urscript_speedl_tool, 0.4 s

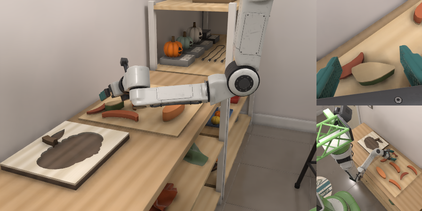R -181 465 1214, -48 51 71, 83 0 56, 94. Base. Camera 540, -1 39 92, 100 2 0

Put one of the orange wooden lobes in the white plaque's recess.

speedl(in_tool([-0.052, 0.003, 0.036, -0.02, 0.00, 0.01]), a=5)
rq_move(109)
set_base([0.000, 0.000, 0.000])
